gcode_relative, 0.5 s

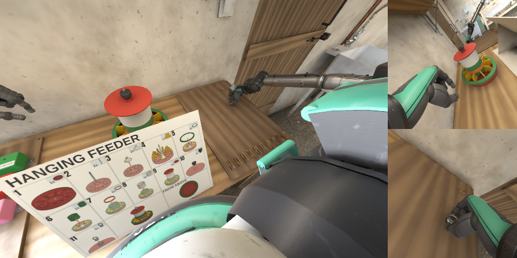R 450 -529 27, -1 0 -100, 97 -26 -1, 7, tips 15 30 124, 16 60 125, 7 44 72, -10 41 64, -21 39 57. L 556 230 238, 6 -33 -94, -17 93 -33, 6, tips 15 -32 125, 16 -62 126, 6 -44 74, -10 -40 66, -21 -39 60. Base. Head -31 50. Camera 88 -40 518, 50 -33 -80, -52 -85 3

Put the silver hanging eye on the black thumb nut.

T1 G91 G1 X4.3 Y35.9 Z53.4 A-0.1 B-0.2 C1.5 S0.0
T1 M100 (thumb) -0.4 -6.4 2.8
T1 M100 (index) -0.8 7.2 3.2
T1 M100 (middle) 0.1 0.4 -5.3
T1 M100 (ring) 0.1 0.0 -3.2
T1 M100 (little) -0.3 0.4 -2.5
T2 G91 G1 X0.0 Y0.0 Z0.0 A0.0 B0.0 C0.0 S5.7
